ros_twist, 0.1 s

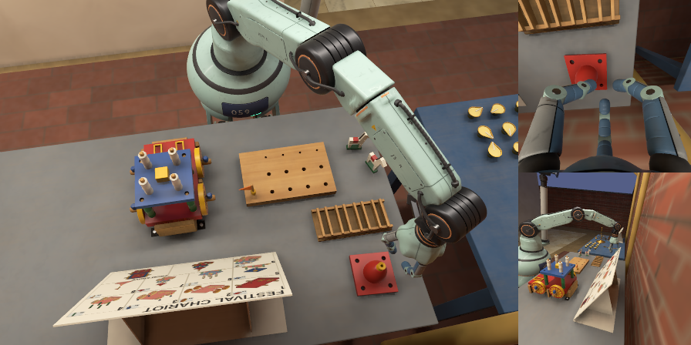R 599 290 118, 0 0 -100, 58 82 0, 29, tips 0 -23 146, 19 11 146, -20 12 146. Base. Camera 777 -63 968, -45 6 -89, 15 99 -1

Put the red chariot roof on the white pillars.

twist: {linear: {x: 0.000, y: 0.000, z: 0.000}, angular: {x: 0.00, y: 0.00, z: 0.00}}
gripper: {position: 0.029}
thumb: {thumb_x: 0.000, thumb_y: 0.000, thumb_z: 0.000}
index: {index_x: 0.000, index_y: 0.000, index_z: 0.000}
middle: {middle_x: 0.000, middle_y: 0.000, middle_z: 0.000}
cmd_vel: {linear: {x: 0.000, y: 0.000}, angular: {z: 0.00}}
